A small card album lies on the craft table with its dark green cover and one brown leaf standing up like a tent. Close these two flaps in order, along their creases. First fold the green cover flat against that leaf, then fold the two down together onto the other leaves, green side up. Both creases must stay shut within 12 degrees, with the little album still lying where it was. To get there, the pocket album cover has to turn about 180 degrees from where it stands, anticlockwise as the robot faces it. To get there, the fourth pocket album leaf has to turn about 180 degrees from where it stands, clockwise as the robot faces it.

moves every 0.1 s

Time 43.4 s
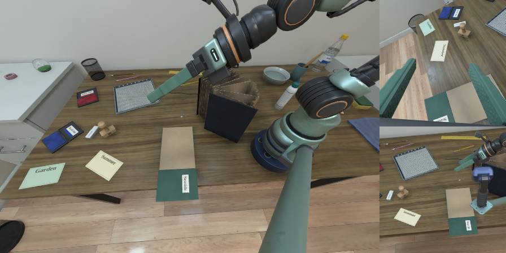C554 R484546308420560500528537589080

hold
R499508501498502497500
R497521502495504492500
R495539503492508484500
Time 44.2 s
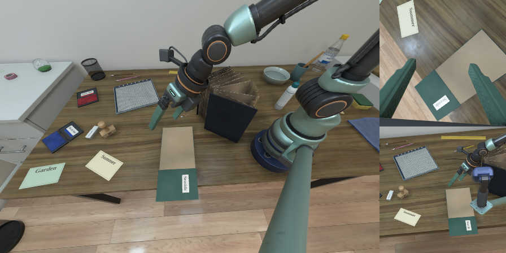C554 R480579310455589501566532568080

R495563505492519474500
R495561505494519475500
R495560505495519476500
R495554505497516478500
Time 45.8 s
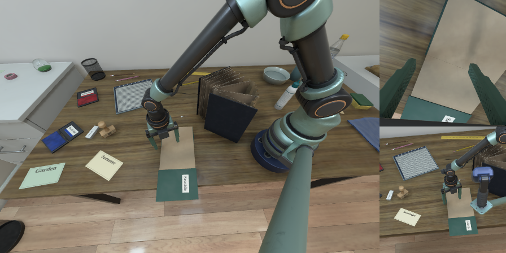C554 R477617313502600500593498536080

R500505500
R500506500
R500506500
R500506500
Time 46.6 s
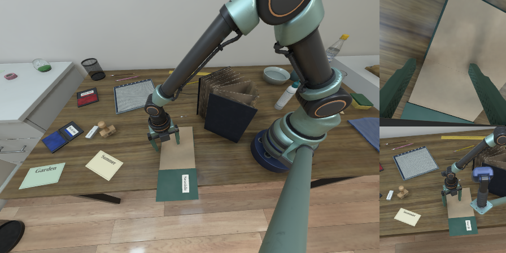C554 R477621313502600500593499536080

R500504500
R500504500
R500504500
R500500500
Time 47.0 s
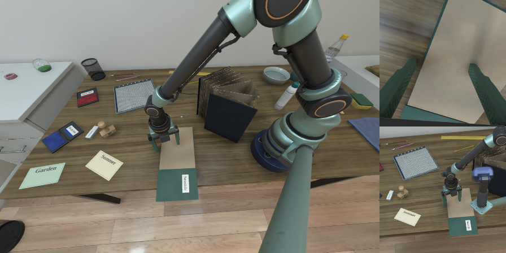C554 R477622313502600500593498536080

hold
hold
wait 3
R500501500
R500504500
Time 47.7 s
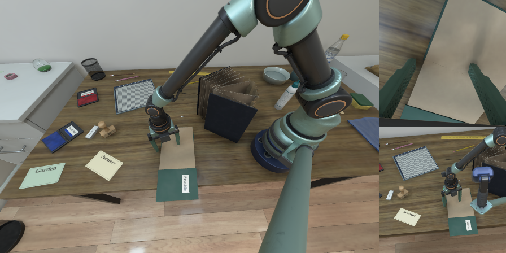C554 R477622313502600500593498536080

R500506500
R500507500
R501506501500500501497
R502506501500500501496
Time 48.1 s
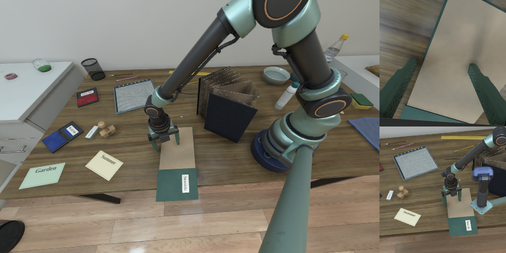C554 R477622313503600500593497536076

R503506501
R502506501500500501497
hold
R501506501500500501497
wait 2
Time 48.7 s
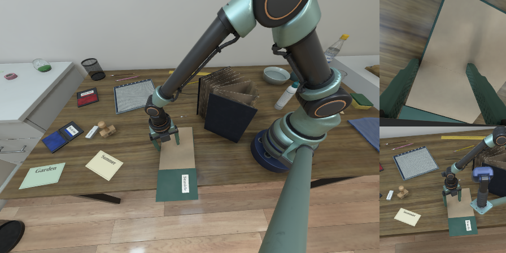C554 R477622314503600500593497536072

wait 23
R500507500
hold
hold
R501506500
hold
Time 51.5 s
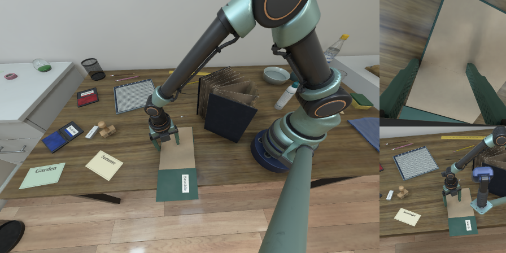C554 R477622314503600500593497536072

hold
hold
R501507500
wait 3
R501506500
hold
hold
R501507500
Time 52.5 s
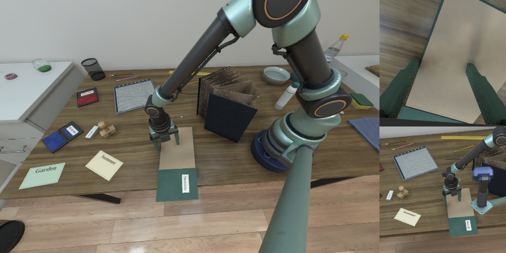C554 R477622314503600500593497536072

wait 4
R501506500
hold
hold
hold
R501506500500499502500
R500506500500500503500
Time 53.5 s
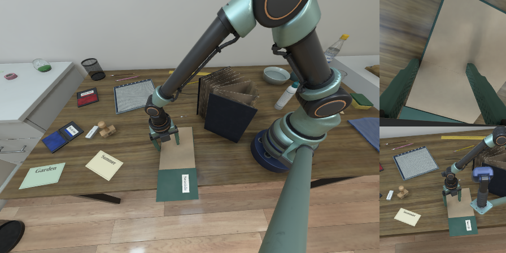C554 R477622314503600500593497536072

R500506500500500504500
R501506500500500506500
R501506500500500507500
R501505500500501507500
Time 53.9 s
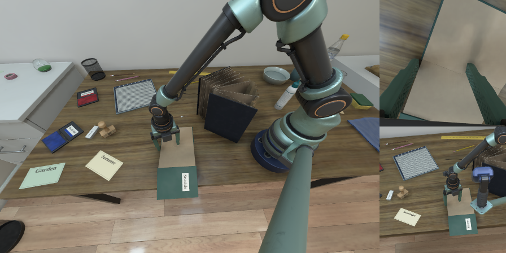C554 R477622314498600500594501535072

R501505501500501507500
R501506501500502507500
R501506501500503507500
R501506501500504507500
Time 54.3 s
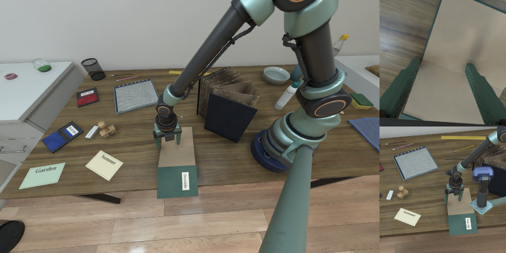C554 R478621314491600501594508533070

R500506501500504507497
R500506501500504506500
R500506501500505505500
R500506501499505505500
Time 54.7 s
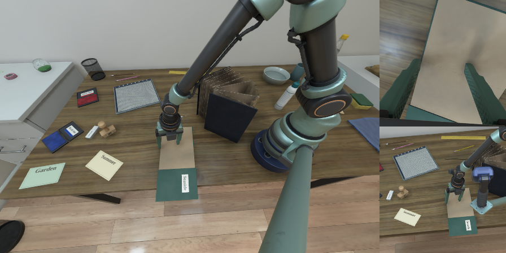C554 R478621315484599501595515527067

R500506500499505504500
R500506500499505504500
R500506500499504503500
R500506500500503503500
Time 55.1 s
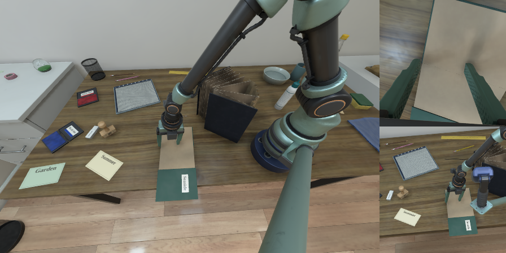C554 R478620316481598501596518522067

R500506500500503502500
hold
hold
R499500499500498498513
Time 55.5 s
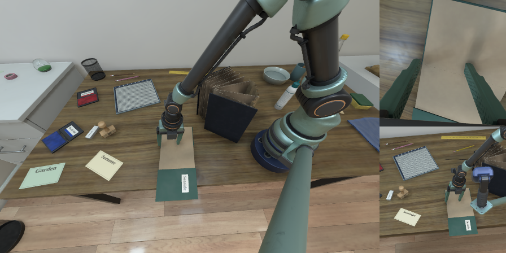C554 R478620316481598501596518519067

R498499497500496496500
R497500497500493493500
R499502497500490490500
R498504498500487488500
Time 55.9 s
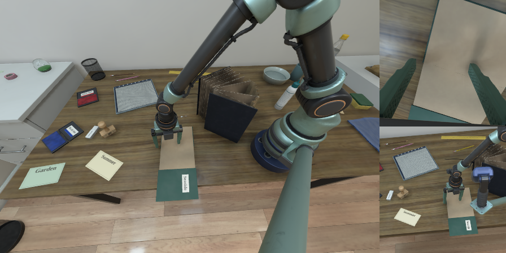C554 R477620315490599501596510526080

R498505498500487488500
R499504499500492492500
hold
hold
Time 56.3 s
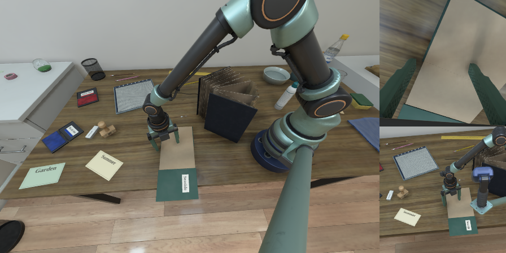C554 R477622314504600500592497540080

R500500500500500500500
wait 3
R500503500
R500507500
R500509500
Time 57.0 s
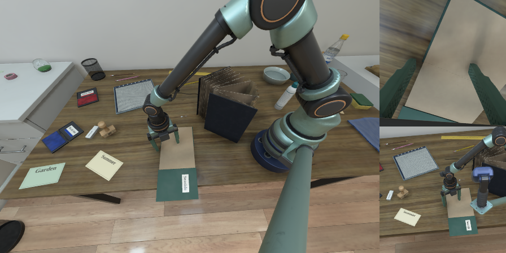C554 R477622314504600500592496540080

R500510500500500501497
R501510500
R503510501
hold
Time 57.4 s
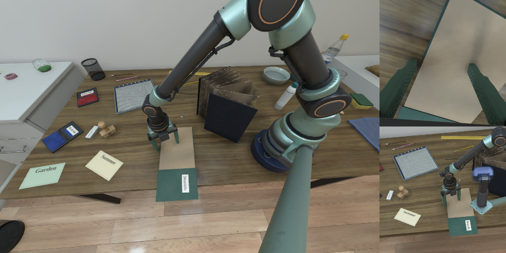C554 R477623314505600500592495540077

R502510501500500502497
hold
R501510501500500502497
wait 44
R501510501500500502497
hold
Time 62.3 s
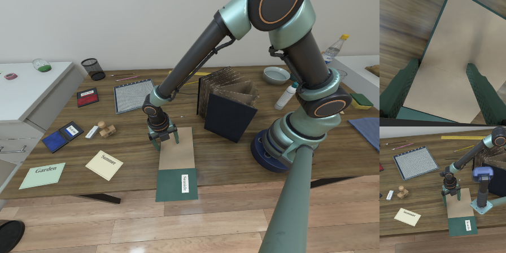C554 R477623314505600500592495540073

R501510501500500504500
R501509501500500505500
R501509501500500507500
R501508501501501508500
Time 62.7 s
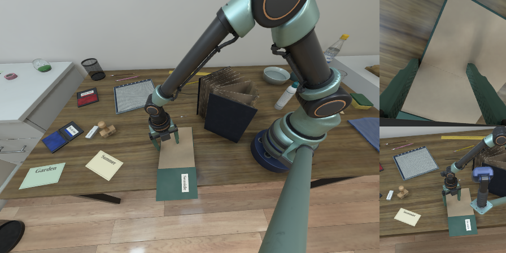C554 R477622314502600500592499540073

R501508501501501508500
R501508501500502508500
R501508501500502508500
R501508501500502507500
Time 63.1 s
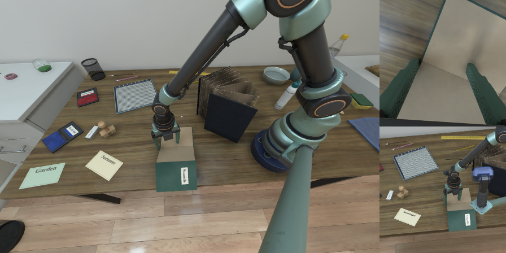C554 R477622315494600500593506537072

R501508501500502506500
hold
R501509500500501504500
hold
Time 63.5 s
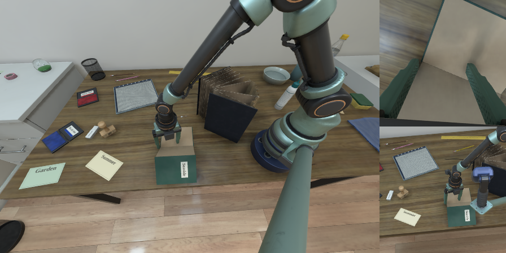C554 R477621315490600501593509535072

R501510500500500502497
hold
hold
hold
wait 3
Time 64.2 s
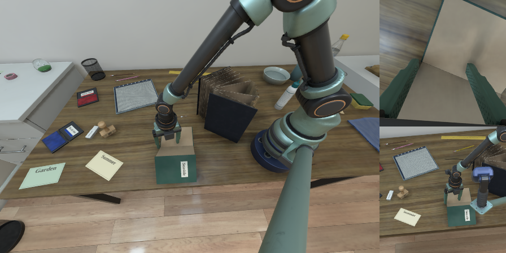C554 R477621315490600501593509535071

R501510499500500503500
R501510500500501504500
R501510500500501504500
R501511500500502504500
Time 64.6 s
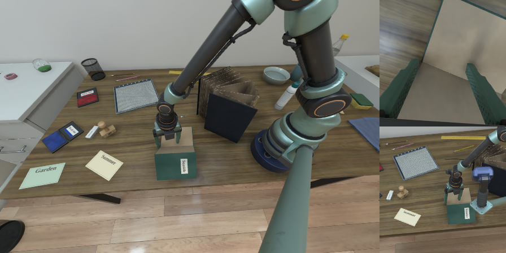C554 R477621316489599501594510533071

R501511500500503505500
R502511500500503505500
R502511500500502504500
R501511499500502504497
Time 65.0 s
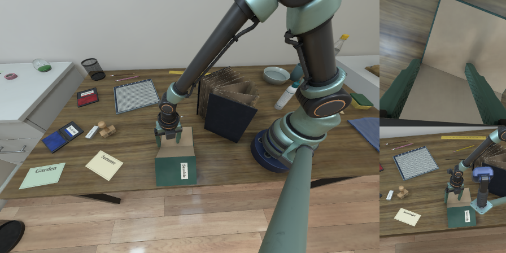C554 R477621316487599501594513530068

R501511499500501503500
hold
hold
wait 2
R501494499499504499500
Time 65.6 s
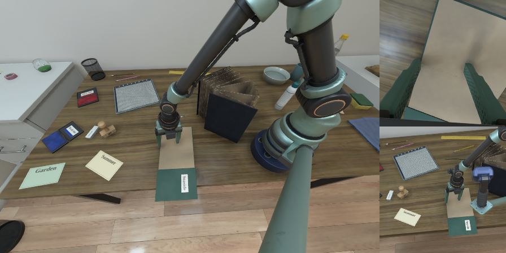C554 R477621316486599501595513530065

R501488499498510497500
R499483498497520498500
R501482499497531498494
R501482500496543498500
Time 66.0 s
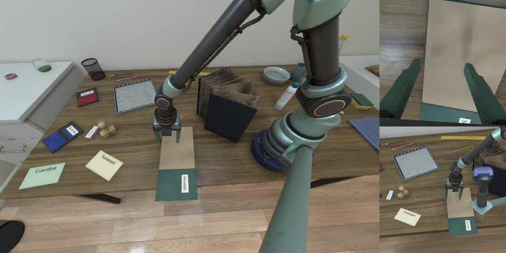C554 R478616316491600501599509509065

R501484502496552498486
R501488503496556498500
R501492503496556498492
R502495504497556497500
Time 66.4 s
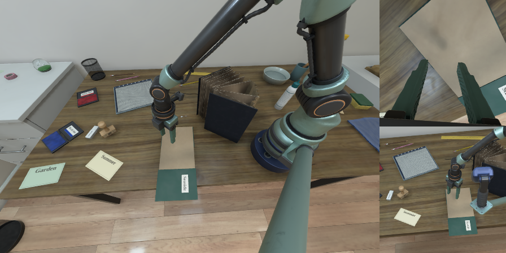C554 R478610317495600500579505438044

R502497506497556497492
R503499508498556498500
R504501510498557498494
R504501513499557498500
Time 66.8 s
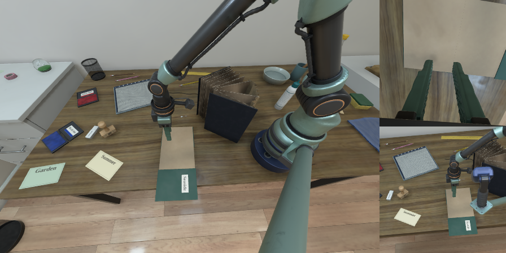C554 R480609320499600500499500400029

R504501516499557499496
R505502519499556501500
R506504523500557501500
R506505526499556500500
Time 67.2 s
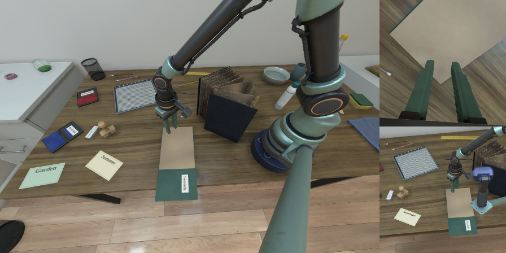C554 R481610327499600500433500426025

R507506529499556500500
R508507530499557500500
R508509530499557500500
R507510531499557501500
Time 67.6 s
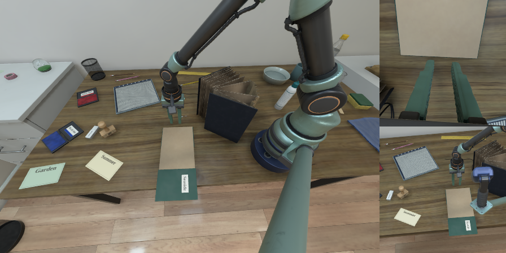C554 R484612339500600500400500499025

R507510530500556501500
R507509527499557500500
R506508523499556500500
R505507517499548500500
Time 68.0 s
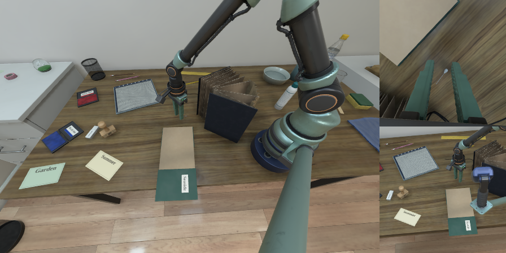C554 R488617352500600500439500580025

R503506511500538500500
R501503505500522500500
R500501502
hold
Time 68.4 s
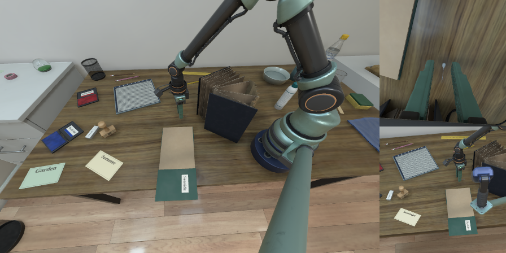C554 R488618355500600500471500596025

hold
R500500500500500500494
R500502500
R501504501
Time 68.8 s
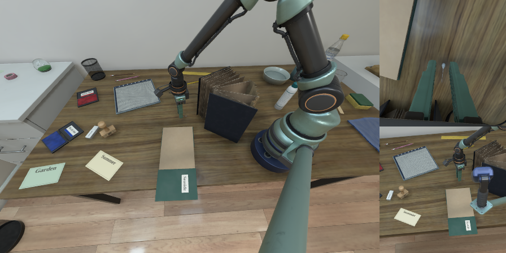C554 R488619355500600500471500596019

R501506501
R501506501
R500506501
R500506501
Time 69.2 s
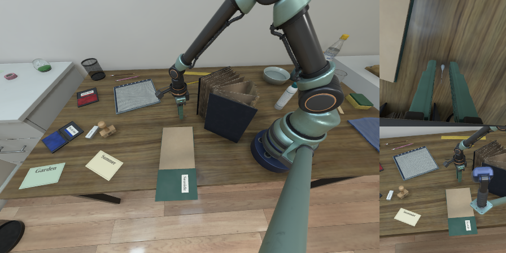C554 R489621355500600500471500596019

R500505501
R500504501
R500503500
R500504500
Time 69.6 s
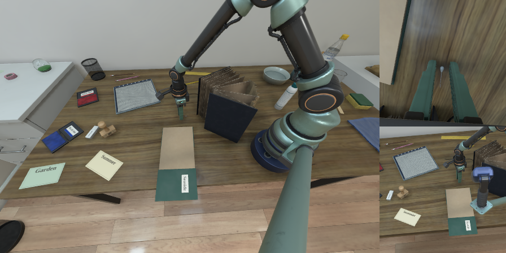C554 R489623356500600500471500596019

R500504500
R500500500
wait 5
R500500500500500500486
hold
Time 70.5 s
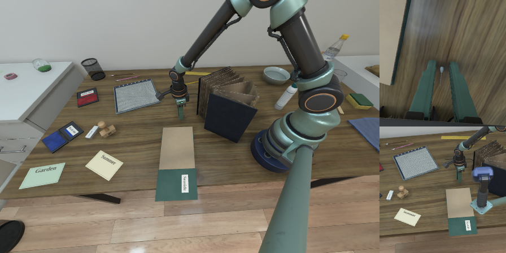C554 R489623356500600500471500596019

hold
hold
hold
R500500500500500500497
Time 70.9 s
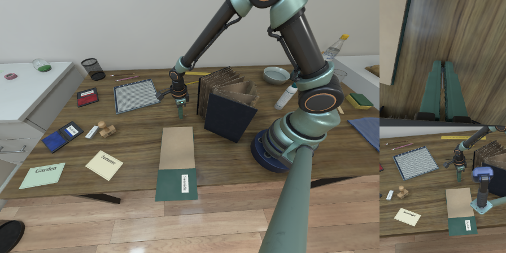C554 R489623356500600500471500596005

hold
hold
R498495495500500500506
R494489488
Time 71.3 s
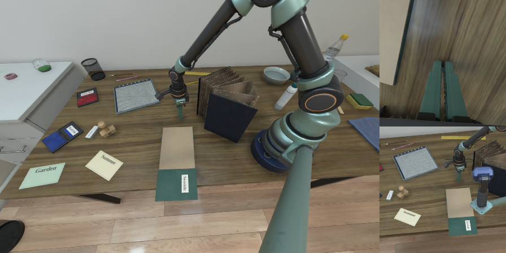C554 R488622354500600500471500596004

R487486477
R481486467
R477489460500499500500
R476492458
